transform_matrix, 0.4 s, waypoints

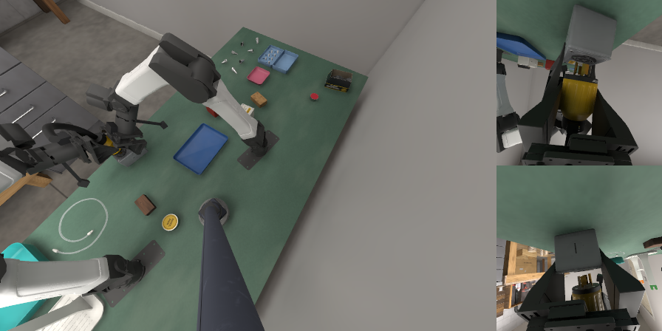R 416 45 32, 1 69 -72, -100 0 -1, 60. L 416 91 105, 15 -86 -49, 99 16 2, 54. Camera -122 -41 619, 25 -26 -93, -73 -68 0
right matrix: 0.005 -1.000 0.006 0.416 -0.722 0.001 0.692 0.045 -0.692 -0.008 -0.722 0.032; gripper: 0.060
left matrix: -0.062 0.987 0.150 0.416 0.483 0.161 -0.860 0.091 -0.873 0.019 -0.487 0.105; gripper: 0.054

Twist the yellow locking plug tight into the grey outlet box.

right matrix: 0.003 -1.000 0.008 0.417 -0.722 0.003 0.692 0.044 -0.692 -0.008 -0.722 0.032; gripper: 0.050
left matrix: -0.055 0.987 0.151 0.417 0.479 0.159 -0.863 0.090 -0.876 0.025 -0.482 0.105; gripper: 0.044
